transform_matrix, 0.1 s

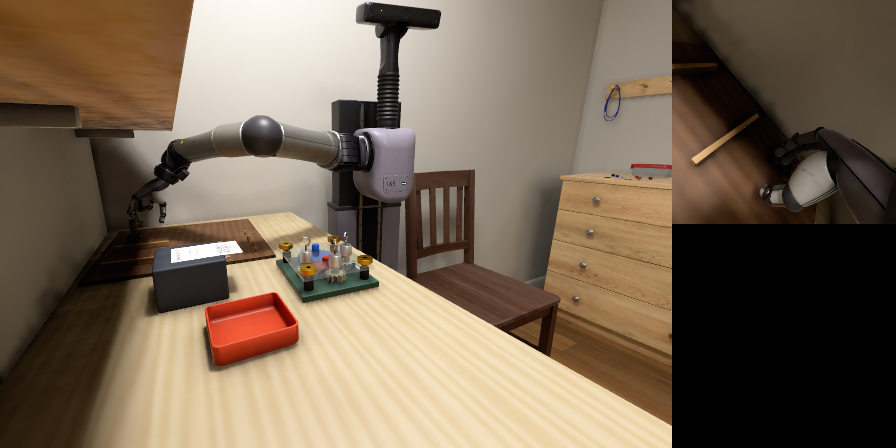R 17 -685 846, 0 0 -100, 11 -99 0, 37, tips 13 15 105, 20 64 106, 5 64 105, -8 33 55. Base. Camera 945 -478 1043, -92 32 -25, 33 95 0
matrix: 0.994 0.107 -0.003 0.017 0.107 -0.994 0.002 -0.685 -0.003 -0.002 -1.000 0.846; gripper: 0.037; thumb: 0.013 0.015 0.105; index: 0.020 0.064 0.106; middle: 0.005 0.064 0.105; ring: -0.008 0.033 0.055
base: 0.000 0.000 0.000

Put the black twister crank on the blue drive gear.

matrix: 0.994 0.107 0.000 0.015 0.107 -0.994 -0.001 -0.701 0.000 0.001 -1.000 0.845; gripper: 0.036; ring: -0.008 0.034 0.055
